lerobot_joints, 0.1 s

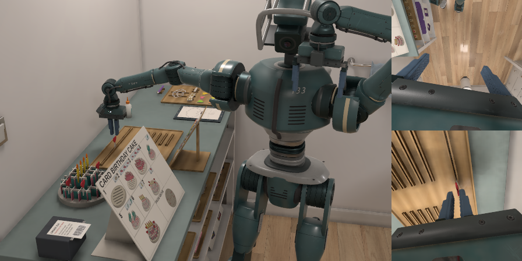R joints 101 123 -114 52 -86 75 -83, -23 -777 86, -1 0 -100, 23 -97 0, 13. L joints 159 36 -113 97 -34 105 -123, 314 161 540, 0 0 -100, 0 100 0, 110. Torso joints 485. Base. Camera 1588 440 1001, -81 -41 -42, -45 89 -1
{"right_j1.pos": 101.1, "right_j2.pos": 123.3, "right_j3.pos": -114.0, "right_j4.pos": 52.5, "right_j5.pos": -86.5, "right_j6.pos": 75.0, "right_j7.pos": -83.4, "right_grip.pos": 11, "left_j1.pos": 159.1, "left_j2.pos": 35.8, "left_j3.pos": -113.2, "left_j4.pos": 97.0, "left_j5.pos": -34.2, "left_j6.pos": 105.3, "left_j7.pos": -122.5, "left_grip.pos": 100, "t1.pos": 484.7, "forward.pos": 0.0, "left.pos": 0.0, "turn_left.pos": 0.0}

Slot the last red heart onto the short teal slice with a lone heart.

{"right_j1.pos": 101.6, "right_j2.pos": 123.1, "right_j3.pos": -115.0, "right_j4.pos": 52.1, "right_j5.pos": -86.4, "right_j6.pos": 74.4, "right_j7.pos": -83.5, "right_grip.pos": 11, "left_j1.pos": 159.2, "left_j2.pos": 35.7, "left_j3.pos": -113.2, "left_j4.pos": 97.0, "left_j5.pos": -34.2, "left_j6.pos": 105.3, "left_j7.pos": -122.5, "left_grip.pos": 100, "t1.pos": 484.9, "forward.pos": -0.2, "left.pos": -0.1, "turn_left.pos": 0.0}
